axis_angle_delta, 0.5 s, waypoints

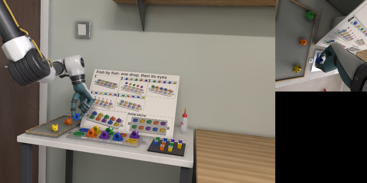R 288 -422 73, -54 11 -83, 65 -57 -50, 11, tips 15 29 124, 15 64 126, 7 45 63, -10 42 56, -22 42 51. Base. Camera -756 -734 336, 99 5 -13, 6 -100 6

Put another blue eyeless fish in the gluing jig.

position: -0.4 -1.8 -0.2; rotation: -0.37 -0.28 -0.88 34.8; gripper: 0.0; thumb: 0.1 1.3 -0.3; index: 0.2 -1.3 -0.3; middle: 0.0 0.0 0.0; ring: -0.1 0.0 0.0; little: 0.1 -0.1 0.0
base: 0.0 0.0 0.0
